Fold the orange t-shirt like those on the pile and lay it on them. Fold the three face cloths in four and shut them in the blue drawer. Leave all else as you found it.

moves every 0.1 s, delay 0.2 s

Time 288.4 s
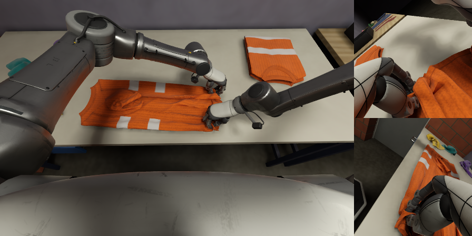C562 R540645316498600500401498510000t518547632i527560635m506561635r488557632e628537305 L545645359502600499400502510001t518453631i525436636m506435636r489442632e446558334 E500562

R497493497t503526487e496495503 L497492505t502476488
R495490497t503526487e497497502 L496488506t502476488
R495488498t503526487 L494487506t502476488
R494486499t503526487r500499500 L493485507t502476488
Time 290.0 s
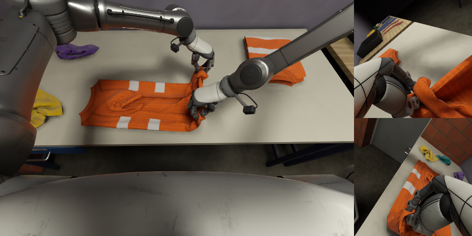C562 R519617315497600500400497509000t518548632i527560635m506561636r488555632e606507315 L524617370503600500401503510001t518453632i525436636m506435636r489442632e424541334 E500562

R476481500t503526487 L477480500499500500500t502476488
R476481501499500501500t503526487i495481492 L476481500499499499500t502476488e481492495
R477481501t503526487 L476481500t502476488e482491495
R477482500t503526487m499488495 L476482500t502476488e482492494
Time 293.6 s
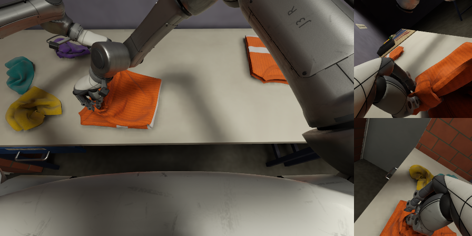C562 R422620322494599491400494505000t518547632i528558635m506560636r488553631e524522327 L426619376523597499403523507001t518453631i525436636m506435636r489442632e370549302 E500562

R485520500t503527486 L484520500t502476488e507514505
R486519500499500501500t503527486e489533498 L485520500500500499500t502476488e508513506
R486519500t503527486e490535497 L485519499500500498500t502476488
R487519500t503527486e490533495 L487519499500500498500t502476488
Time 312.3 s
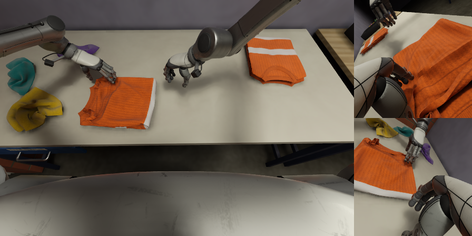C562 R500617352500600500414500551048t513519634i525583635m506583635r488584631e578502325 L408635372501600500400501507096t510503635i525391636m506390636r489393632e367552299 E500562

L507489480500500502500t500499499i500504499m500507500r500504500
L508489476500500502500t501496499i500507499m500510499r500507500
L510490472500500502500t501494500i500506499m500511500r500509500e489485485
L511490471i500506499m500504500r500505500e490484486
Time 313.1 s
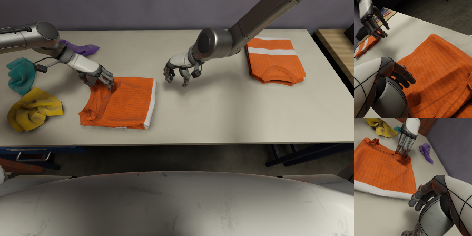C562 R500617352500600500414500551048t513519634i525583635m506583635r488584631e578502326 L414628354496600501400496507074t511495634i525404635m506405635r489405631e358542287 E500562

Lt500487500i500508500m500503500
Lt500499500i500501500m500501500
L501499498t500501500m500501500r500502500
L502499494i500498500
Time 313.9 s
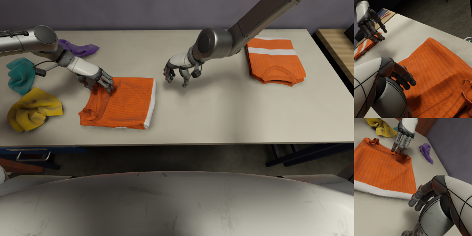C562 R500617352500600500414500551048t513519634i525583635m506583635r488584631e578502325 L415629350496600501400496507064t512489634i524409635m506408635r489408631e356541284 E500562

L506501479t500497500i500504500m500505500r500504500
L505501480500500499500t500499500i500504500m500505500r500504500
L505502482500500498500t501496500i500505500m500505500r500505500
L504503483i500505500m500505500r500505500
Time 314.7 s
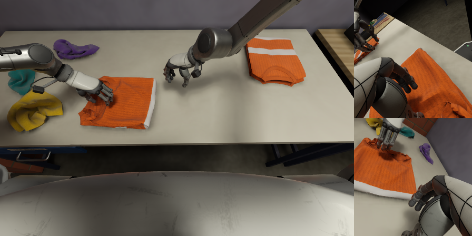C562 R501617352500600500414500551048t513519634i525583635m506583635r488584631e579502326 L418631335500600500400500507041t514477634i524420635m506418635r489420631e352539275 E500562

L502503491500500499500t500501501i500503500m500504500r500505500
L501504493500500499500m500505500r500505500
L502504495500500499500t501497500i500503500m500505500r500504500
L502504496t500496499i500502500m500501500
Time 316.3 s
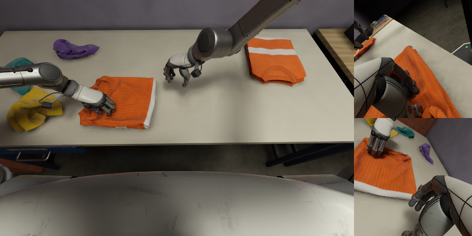C562 R501617352500600500414500551048t513519634i525583635m506583635r488584631e579502326 L419643330503600500400503507011t517461632i524435634m506432634r489434631e352544275 E500562

Lt499500500i501500500m500501500r500502500
Lt499504502i501498501m500500501
Lt498505502
Lt499505502i500498501m500499501
L499500499t499505501i500497501m500498500r500499500
L498500499t499505501m500499500r500497500
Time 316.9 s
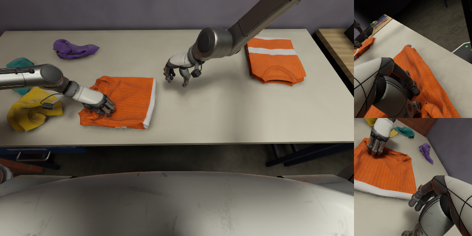C562 R500617352500600500414500551048t513519634i525583635m506583635r488584631e578502326 L419644330503600500400503507011t517461633i525435634m506433635r489436631e352544275 E500562

L498500499t498509501i500493501m500496500r500491500
L498500499500500499500t499505501i500497500m500499500r500495500
L498499499t498509501i500494500m500496500r499492500
L498500499t499506501i501497500m500499500r499496500
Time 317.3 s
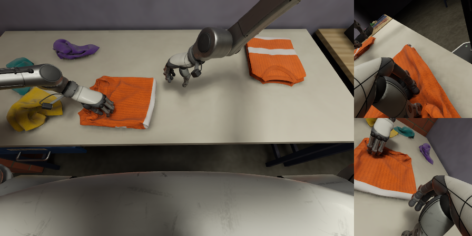C562 R500617352500600500414500551048t513519634i525583635m506583635r488584631e578502326 L417644330503600500400503507021t516467634i524430635m506429635r489430631e352544275 E500562

L498500499t498510500i500495500m500496500r499493500
L498500499t499507500i500499500m500499500r500496500
L497500499t498510500i500495500m500496500r500495500
L497500499i500498500m500498500r501500500
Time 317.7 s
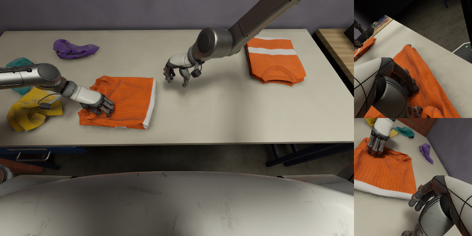C562 R500617352500600500414500551048t513519634i525583635m506583635r488584631e578502326 L416644330504600500400504507031t515473634i525426635m506426635r488423631e352544274 E500562

L498500499t498511500i500495500m500495500r500497500
L498500499m500497500r500499500
L498500499t498510500i500493500m500494500r500496500
L498500499m500497501r500498500
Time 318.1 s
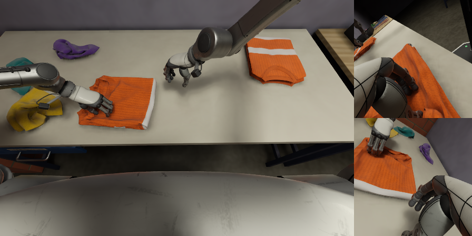C562 R500617352500600500414500551048t513519634i525583635m506583635r488584631e578502326 L415644330504600500400504507042t514480633i525422635m506422635r488420631e352544274 E500562

L498500500t498509500i500493500m500494500r500495500
L498500500500500499500i500497500m500496500r500497500
L498500499t499509500i500496500m500493500r500494500
L498500499t499506500i500498500r500497500
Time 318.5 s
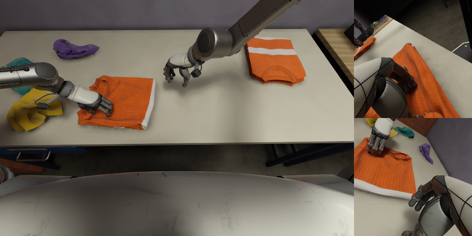C562 R500617352500600500414500551048t513519634i525583635m506583635r488584631e578502326 L414644330504600500400504507056t512488633i525415635m506416635r488416631e351544274 E500562

L498500499t499508500i500495500m500493500r500494500
L498500499t499505500i500497500m500498500r500497500
L497500500t499508500i500495500m500496500r500494500
L497500500t499506500i500497500m500498500r500497500
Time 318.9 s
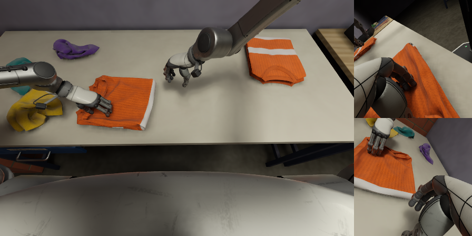C562 R500617352500600500414500551048t513519634i525583635m506583635r488584631e578502326 L413644330504600500400504507065t512492634i525411635m506410635r488410631e351544273 E500562

L498500499t499509499i500494500m500495500r500494500
L498500499t499506500i500497500m500497500r500498500
L498500499t499508499i500495500m500495500r500495500
L498500499500500499500t499506500
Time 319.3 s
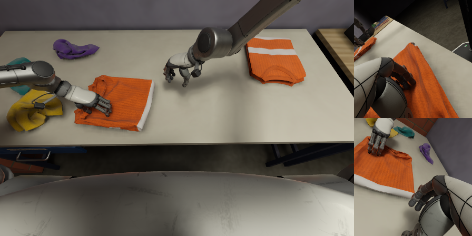C562 R500617352500600500414500551048t513519634i525583635m506583635r488584631e578502326 L411644331504600500400504507075t511497633i525406635m507406635r488405631e351544273 E500562

L498500499t499508499i500494500m500494500r500494500
L498500499t499506499i500497500r500497500
L498500499t499507499i500495500m500494500r500494500
L497500499i500498500m500497500r500497500
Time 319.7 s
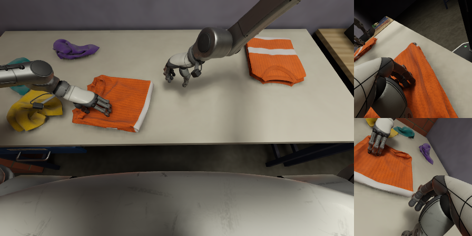C562 R500617352500600500414500551048t513519634i525583635m506583635r488584631e578502326 L410644330505600500400505507086t510502633i525400635m507401635r488400631e351544272 E500562

L497500499t499507499i500495500m500494500r500495500
L498500500t499504499i500498500m500498500r500498500
L498500500t499507499i500495500m500494500r500495500
L498500499500500499500t499509498i500493500m500490500r500493500
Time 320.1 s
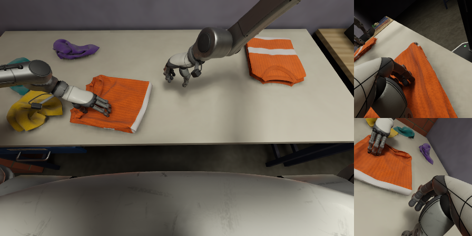C562 R500617352500600500414500551048t513519634i525583635m506583635r488584631e578502326 L409644331505600500400505507094t509506633i525396635m507396635r488395631e351544272 E500562

Lt499509497i500496501m500488500r500493500
Li500496500m500494500
Lt500502499m499500500
Lt500498501m500502500
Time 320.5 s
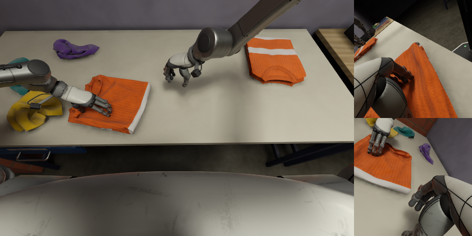C562 R500617352500600500414500551048t513519634i525583635m506583635r488584631e579502326 L408644331506600500400506507104t508514631i525390636m507385635r488388632e351544272 E500562

Lt501495502m500502500
L501497499t501494502
L501494499t501494502
L500491499t501495501
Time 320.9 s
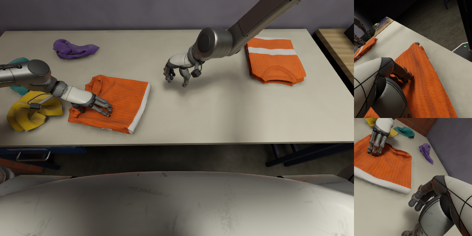C562 R500617352500600500414500551048t513519634i525583635m506583635r488584631e579502326 L408644330506600500400506507104t509511632i525389635m507387635r488388632e351544271 E500562

L500488499
L500486499t500500501
L499485500t500501501i500501500m500503500r500503500
L497484501500495501500i500502500
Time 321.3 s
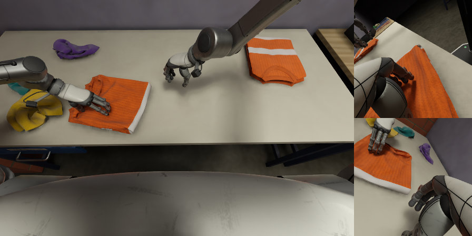C562 R501617352500600500414500551048t513519634i525583635m506583635r488584631e579502325 L408639330506600500400506507102t509506633i525389635m507388635r488388632e350541270 E500562

L495485502500489501500i500499500m500501500r501500500e499485494
L493485503500485501500t501497500i500498499m500502500r500502500e498486491
L490484507499484501500i500499499m500505500r500504500e498488490
L486485510499484501500t501497500i500503499
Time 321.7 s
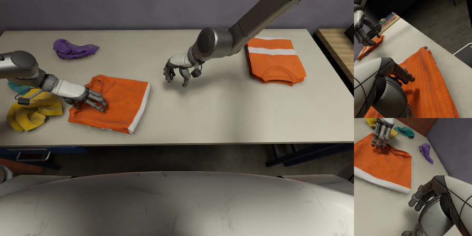C562 R501617352500600500414500551048t513519634i525583635m506583635r488584631e579502326 L405633332504600501400504493098t509506634i525393637m506390635r489390632e349535266 E500562

L483485513500484501500t501497499i500503498m500505500r500505500
L480484516500484502500t501497500i500503498m500505500r500505500
L478484518500484502500t501496500i500500499m500505500r500505500
L475484520500484502500t501495500i500502500m500505500r500505500
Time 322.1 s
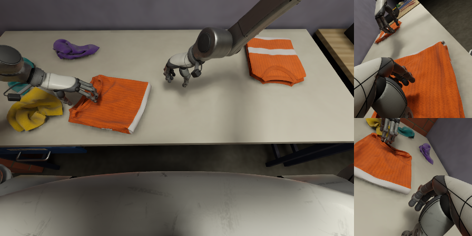C562 R501617352500600500414500551048t513519634i525583635m506583635r488584631e579502326 L398627338503600500405502469087t510501634i524399636m506397635r489396631e349531262 E500562

L473484521500484502500i500505500m500505500r500505500
L476486519500486501500t501496500m500505500r500505500
L481489515501490501500t501495500i501505500m500505500r500505500
L489493508501494501500t500495500i500502500m500501500r500503500
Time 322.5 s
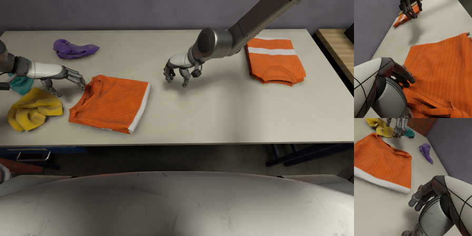C562 R501617352500600500414500551048t513519634i525583635m506583635r488584631e579502326 L386621347501600500414500448077t511496634i524403635m506403635r489403631e349528261 E500562

Lt500499500m500501500r500501500
Lt500499500
L501499499i500501500m500501500
Lr500501500
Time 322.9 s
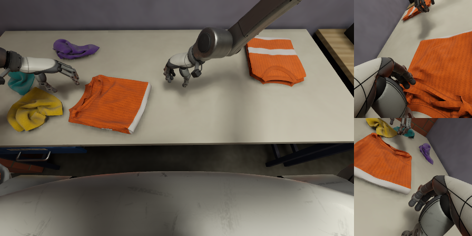C562 R501617352500600500414500551048t513519634i525583635m506583635r488584631e579502326 L383619349500600501417500444071t512492634i524405635m506406635r489405631e349528261 E500562

R503499503 L504499501500497500500t500497500i500502500m500501500
R506499509501501501500 L508498504500493500500t500499500i500501500
R509499516501503501500 L514496507501489500500t500498500i500501500r500501500
R512499522501504501500 L519495510502485500500
R513499525501504502500 L521495511502482500500t500498500i500501500r500501500
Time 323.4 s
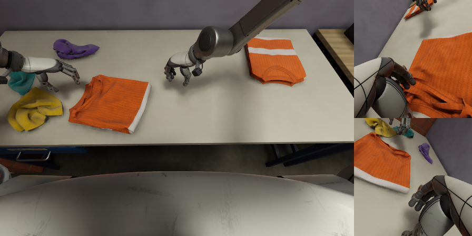C562 R503617357499600501415499553048t513519634i525583635m506583635r488584631e582504326 L386619351500600500423500436068t512491634i524407635m506406635r489406631e349528261 E500562

R513499525501504502500 L523496511503481499500t500493500i500504500m500502500r500502500
R511499524502503502500 L526496510503482499500t500499500i500502500e501504507
R510499523502503502500 L528497508503482499500t500497500i500502500r500502500e501511509
R509499521501504501500 L529498507503482499500t500502500m500502500e500519509
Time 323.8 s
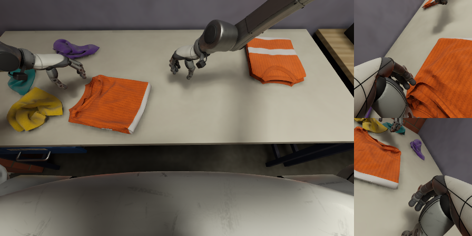C562 R507617366497600502418497557048t513519634i525583635m506583635r488584631e588509325 L394618356500600502441502420062t512487634i524409635m506407635r489408631e349528262 E500562

R508499520501504501500 L528499507503482498500t500501500m500501500e500525510
R505499519502504502500 L528498506503482498500m500502500
R505500518502504502500 L529499505503482499500t500499500m500501500
R504499516502504502500 L531499504503481499500i500501500r500502500
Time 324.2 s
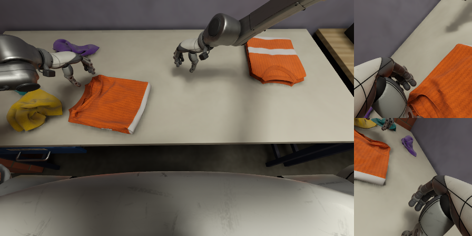C562 R510617376495600504421494561048t513519634i525583635m506583635r488584631e591513326 L405617360501600505464505407062t512487634i524410635m506409635r489409631e349536266 E500562

R502499515502504502500 L532499503502481499500t500494500i500504500m500501500r500503500
R501500514502504501500 L532500502502482500500t500499500i500502500m500502500r500502500
R500500513502504501500 L533501501502482501500t500496500i500502500r500502500
R499500512502504502500 L535501501502482501500t500501500m500502500r500501500
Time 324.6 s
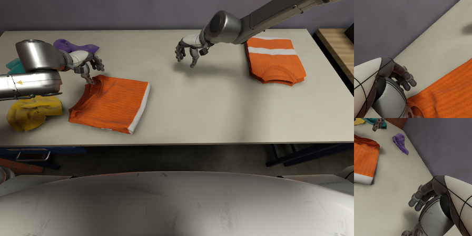C562 R511617384493600507425490566048t513519634i525583635m506583635r488584631e590515327 L420617362500600509495509401056t513484634i524413635m506411635r489412631e352548275 E500562

R499501511501504502500 L536501501502482501500m500501500e526532541
R499503511501504501500 L538503501502482501500t500499500i500501500r500501500e533532544
R498504511502504501500 L539504500502482502500t500499500m500501500e539533545
R497504509503504502500 L540505499502482502500r500502500e544533544
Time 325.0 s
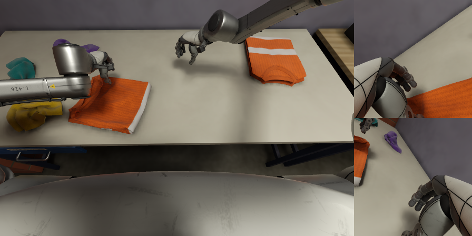C562 R510617389491599508429488570048t513519634i525583635m506583635r488584631e589518328 L432617363498599512519512403056t513484634i524413635m506412635r489412631e362562290 E500562

R496504508502504502500 L541505499502482502500t500494500i500504500m500502500r500502500
R495504507502504502500 L542505498501482502500t500499500i500502500m500502500r500502500
R494504506502504501500 L543506497501482501500t500496500i500502500e558528535
R495504505502504501500 L539506497501485501500t500502500m500502500r500501500e550501536
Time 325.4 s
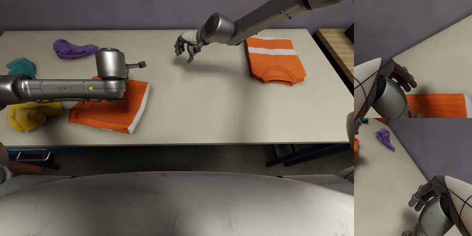C562 R508620394489599512434484574048t513519634i525583635m506583635r488584631e586521329 L451620363493599514547516413049t513480634i524416635m506414635r489415631e382576307 E500562

R495503503 L530504497501488502500e538471537
R497501501501501501500 L516501498500493501500e523468526
L506499498
L500499498499500500500
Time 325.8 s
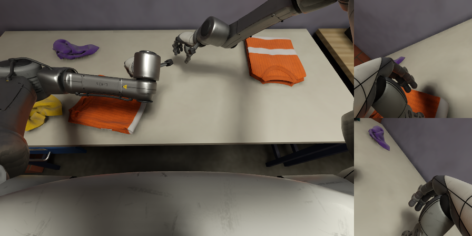C562 R505622396489598514437482576048t513519634i525583635m506583635r488584631e583523330 L463622362489598515562518424050t513482634i524416635m506416635r489415632e398571320 E500562

hold
hold
hold
hold
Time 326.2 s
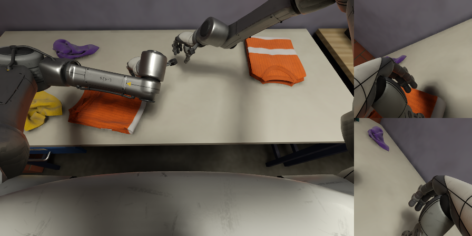C562 R505622396488598514437482576048t513519634i525583635m506583635r488584631e583523330 L463622362489598514562518424050t513482634i524416635m506416635r489415632e398570321 E500562

hold
L500500499
hold
hold
hold
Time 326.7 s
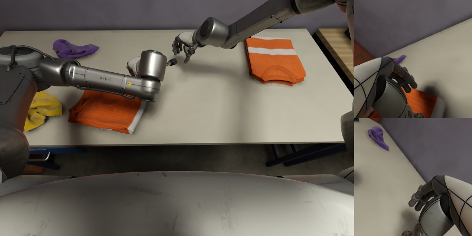C562 R505622396488598514437482576048t513519634i525583635m506583635r488584631e583523330 L463622362489598514562518424050t513482634i524416635m506416635r489415632e398570320 E500562

B499497504
B497489514
B495480527
B494470539
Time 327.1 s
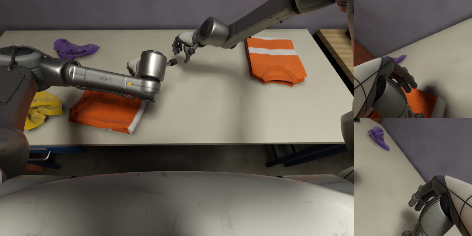C562 R506622396489598514437482576048t513519634i525583635m506583635r488584631e584523330 L463622362489598514562517424050t513482634i524416635m506416635r489415632e399570320 E500562

B492462549
B490455559
B489449567
B489444573
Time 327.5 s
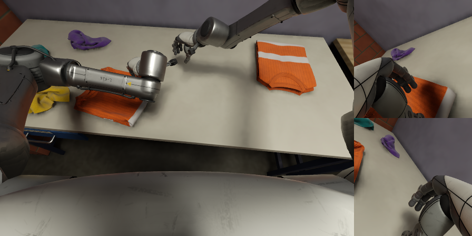C562 R506622396488598514437482576048t513519634i525583635m506583635r488584631e584523330 L463622362489598514562518424050t513482634i524416635m506416635r489415632e398570320 E500562

B489442576
B489441576
B489442575
B490444573
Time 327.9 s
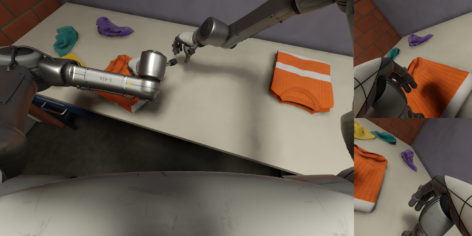C562 R505622396489598514437482576048t513519634i525583635m506583635r488584631e583523331 L463622362489598514562518424050t513482634i524416635m506416635r489415632e398570321 E500562

B490449567
B491455559
B492462549
B493470539
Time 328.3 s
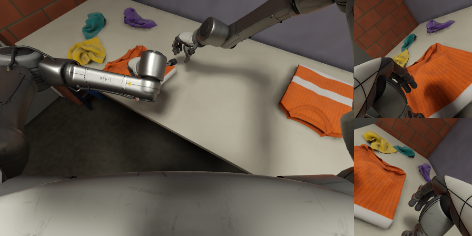C562 R505622397488598514437482576048t513519634i525583635m506583635r488584631e583523331 L463622362489598514562518424050t513482634i524416635m506416635r489415632e397570321 E500562

B495480527
B498490514
hold
hold
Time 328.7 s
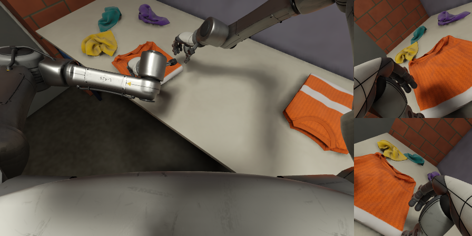C562 R505622397488598514437482576048t513519634i525583635m506583635r488584631e582523331 L463622362489598514562518424050t513482634i524416635m506416635r489415632e397570321 E500562

L499499499
hold
hold
hold
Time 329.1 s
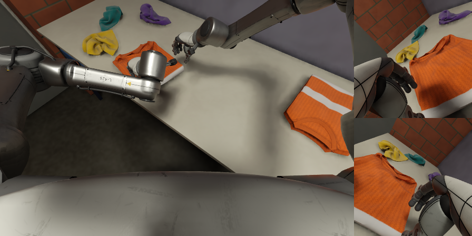C562 R505622396488598514437482576048t513519634i525583635m506583635r488584631e583523330 L463622362489598514562518424050t513482634i524416635m506416635r489415632e398570320 E500562

hold
hold
E500493
E500479
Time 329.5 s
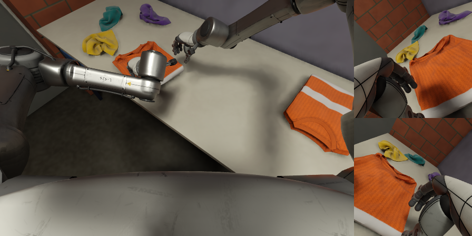C562 R505622396488598514437482576048t513519634i525583635m506583635r488584631e583523330 L463622362489598514562518424050t513482634i524416635m506416635r489415632e398570320 E500562

E500469
E500473
hold
hold
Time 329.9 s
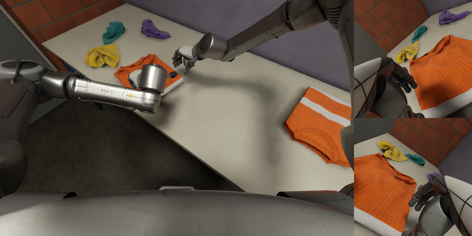C557 R505624394488598514437482576048t513519634i525583635m506583635r488584631e583525329 L463624360489598514562518424050t513482634i524416635m506416635r489415632e398572319 E500556

hold
hold
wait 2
R500503499 L500503499e501498501
R500509499 L499508500e501496502
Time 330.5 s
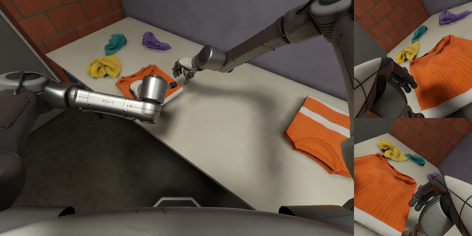C555 R505624394488598514437482576048t513519634i525583635m506583635r488584631e583525328 L463625360489598514562518424050t513482634i524416635m506416635r489415632e398572318 E500555

R500514499 L499514500e502494503
R501518499 L499517501e502500501
R500518499 L499517501e502505499
R500518499 L499517500e501508498
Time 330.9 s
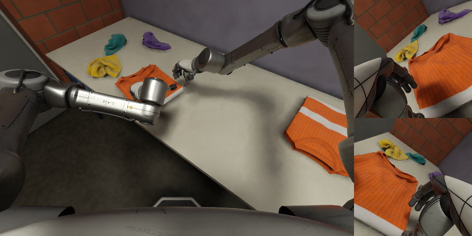C555 R505629394489598514437482576048t513519634i525583635m506583635r488584631e583531329 L463629360489598514562518424050t513482634i524416635m506416635r489415632e398571319 E500555

R500516500500501500500 L499516500e501508498
R500515499 L499515500e501508498
R500513499 L499513500e502508498
R500512499 L499512499e501507498
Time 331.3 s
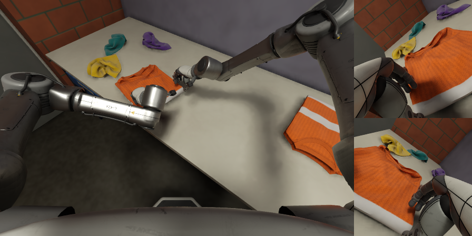C555 R505637394489598514438482576048t513519634i525583635m506583635r488584631e583537330 L462637361489598514562518424050t513482634i524416635m506416635r489415632e399574318 E500555

R500510499 L499511499e502505499
R500510499 L499510500
R500509499 L500509500
R500509499 L500508499
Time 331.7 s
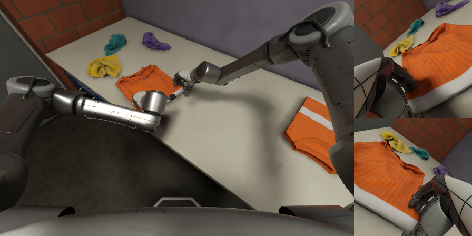C555 R505642395489598513438482576048t513519634i525583635m506583635r488584631e583543330 L462643361489598514562518424050t513482634i524416635m506416635r489415632e399577317 E500555

R500508499 L500507499
R499506499500500500500 L500507499
R499504499 L500505499
R500502499 L500503499
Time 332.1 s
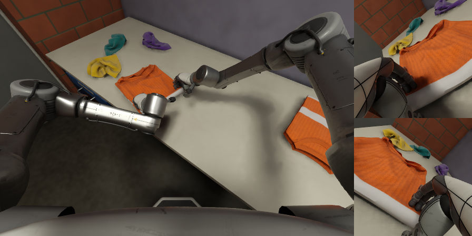C555 R505646395489598514438482576048t513519634i525583635m506583635r488584631e582547330 L462646361489598514562518424050t513482634i524416635m506416635r489415632e400579317 E500555

R500501499
hold
Rt500499500
hold
